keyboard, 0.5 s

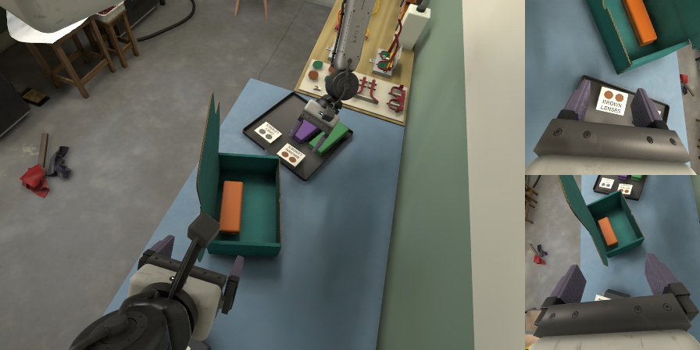R -55 406 104, 19 70 69, 96 0 -27, 94. L 167 608 496, -46 71 -53, -83 -14 54, 65. Base. Camera 723, 7 85 53, 100 -8 0

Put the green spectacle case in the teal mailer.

L> d82 f33 w71 k4 e10 l4
